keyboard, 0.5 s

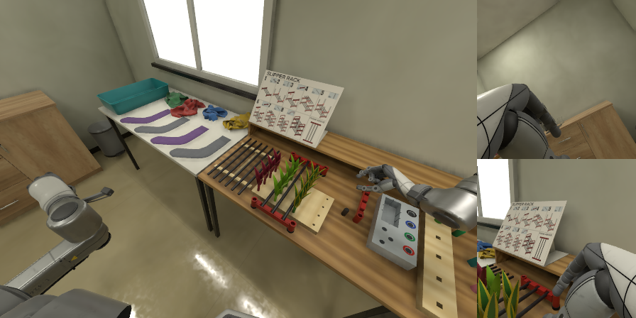R 435 497 412, -50 76 41, 29 -29 91, 15, tips 15 29 134, 16 73 135, 7 47 80, -11 43 71. L -554 452 351, -55 68 48, 63 72 -30, 14, tips 15 -29 134, 17 -72 135, 7 -47 80, -11 -44 71. Base. Camera 714, 0 69 73, 100 0 0

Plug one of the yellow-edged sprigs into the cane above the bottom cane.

R> a50 f71 w73 k12 e5 l1 x1 L> x1
